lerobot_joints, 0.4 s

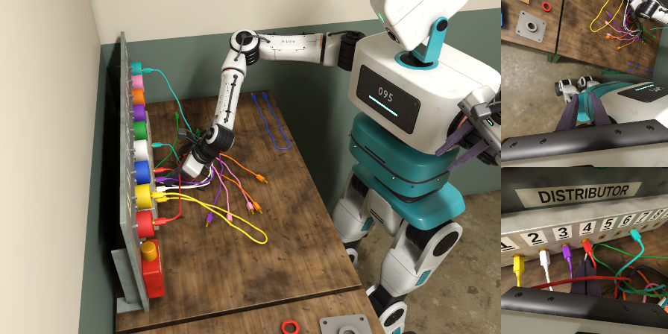R joints 91 39 -118 90 47 -72 111, 612 -347 21, 48 -45 -75, -68 -73 0, 1. L joints 133 86 -68 138 154 -101 77, 165 221 339, 3 -41 -91, 4 -91 41, 28. Torso joints 383. Base. Camera 896 660 953, -37 -66 -65, -87 49 0
{"right_j1.pos": 91.2, "right_j2.pos": 39.0, "right_j3.pos": -118.2, "right_j4.pos": 89.9, "right_j5.pos": 47.3, "right_j6.pos": -72.0, "right_j7.pos": 111.0, "right_grip.pos": 1, "left_j1.pos": 132.9, "left_j2.pos": 86.0, "left_j3.pos": -68.2, "left_j4.pos": 137.9, "left_j5.pos": 153.9, "left_j6.pos": -101.1, "left_j7.pos": 77.2, "left_grip.pos": 22, "t1.pos": 383.1, "forward.pos": 0.0, "left.pos": 0.0, "turn_left.pos": 0.0}

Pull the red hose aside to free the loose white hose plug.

{"right_j1.pos": 96.5, "right_j2.pos": 45.5, "right_j3.pos": -118.3, "right_j4.pos": 102.0, "right_j5.pos": 51.8, "right_j6.pos": -67.1, "right_j7.pos": 99.9, "right_grip.pos": 0, "left_j1.pos": 133.1, "left_j2.pos": 85.7, "left_j3.pos": -68.1, "left_j4.pos": 137.5, "left_j5.pos": 154.1, "left_j6.pos": -101.3, "left_j7.pos": 77.3, "left_grip.pos": 22, "t1.pos": 380.7, "forward.pos": 0.0, "left.pos": 0.0, "turn_left.pos": 0.0}
